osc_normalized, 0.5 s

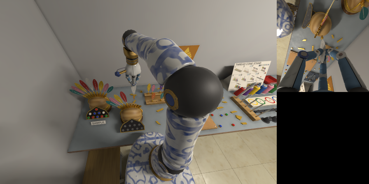R 444 126 1218, 3 0 -100, 100 0 3, 0, tips 0 -7 145, 5 4 144, -4 4 145. Base. Camera 18 143 1610, 67 -7 -74, -11 -99 0

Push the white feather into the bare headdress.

[-0.155, 0.184, 0.038, 0.000, 0.000, 0.000, 0.16, 0.000, 0.000, 0.000, 0.000, 0.000, 0.000, 0.000, 0.000, 0.000, 0.000, 0.000, 0.000]
